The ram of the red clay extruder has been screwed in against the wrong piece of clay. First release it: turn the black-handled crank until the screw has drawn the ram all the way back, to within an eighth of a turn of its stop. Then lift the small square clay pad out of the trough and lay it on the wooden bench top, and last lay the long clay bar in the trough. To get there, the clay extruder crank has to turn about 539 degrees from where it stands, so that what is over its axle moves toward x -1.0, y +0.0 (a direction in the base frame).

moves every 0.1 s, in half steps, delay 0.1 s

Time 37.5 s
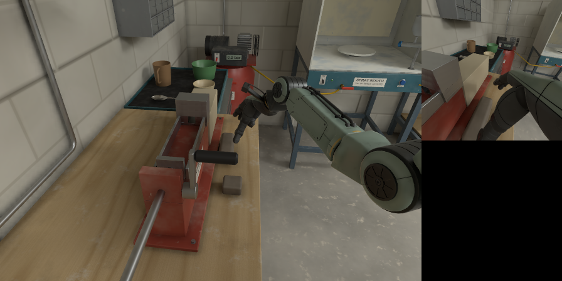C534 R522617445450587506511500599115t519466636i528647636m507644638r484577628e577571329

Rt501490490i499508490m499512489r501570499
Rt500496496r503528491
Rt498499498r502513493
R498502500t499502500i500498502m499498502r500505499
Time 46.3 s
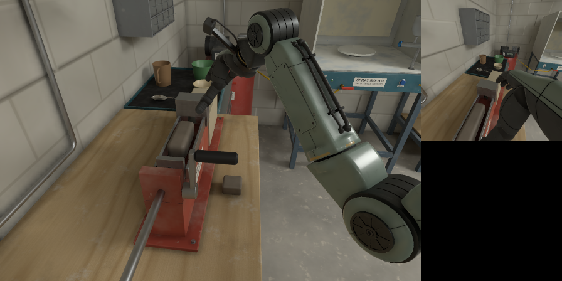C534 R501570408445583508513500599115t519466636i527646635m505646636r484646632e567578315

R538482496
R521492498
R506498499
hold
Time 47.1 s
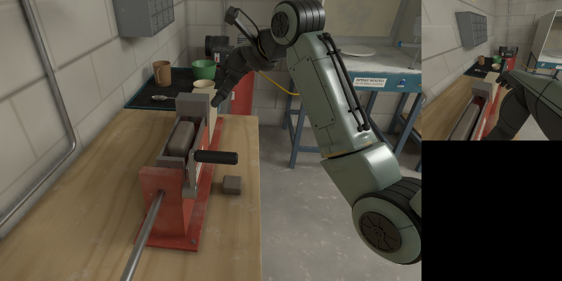C534 R505567407443582508513500599115t519466636i527646635m505646636r484646632e570579315

hold
hold
hold
hold
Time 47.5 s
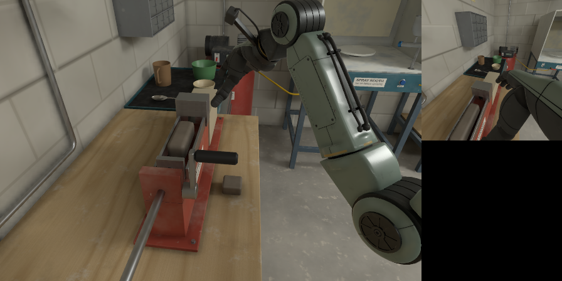C534 R505567407443582508513500599115t519466636i527646635m505646636r484646632e570579315

done
